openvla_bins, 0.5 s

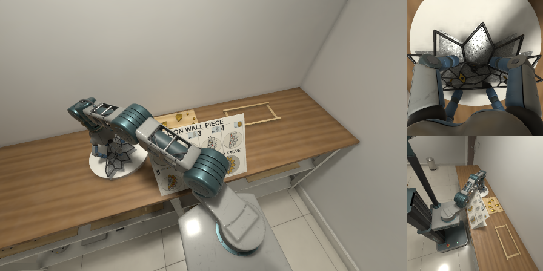R -464 66 821, 0 62 79, -55 66 -52, 91, tips 0 -58 157, 53 0 157, 0 52 157, -57 0 157. Base. Camera 741, 0 -62 -79

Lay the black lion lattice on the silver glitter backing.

128 132 134 128 128 128 148 128 119 128 132 131 128 130 132 128 119 130 129 128 128 128
